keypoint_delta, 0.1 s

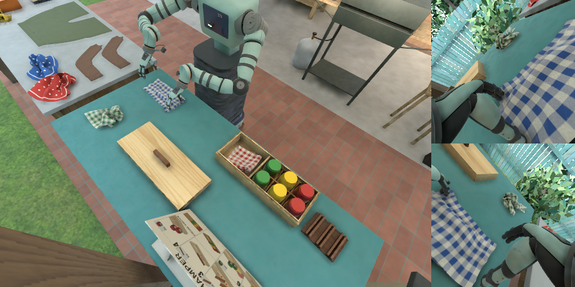R -328 766 984, 11 99 11, -67 16 -73, 75, tips 13 -5 104, 18 83 105, 3 83 105. L -179 854 833, -1 100 -1, 68 2 74, 78, tips 13 9 104, 18 -83 105, 3 -81 105. Base. Camera 1646, 6 83 55, 100 -7 0

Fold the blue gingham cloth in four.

R500500500503500503497501496i500499499m500501499 L500501499497499498503499504t500495501i500500500m499497500
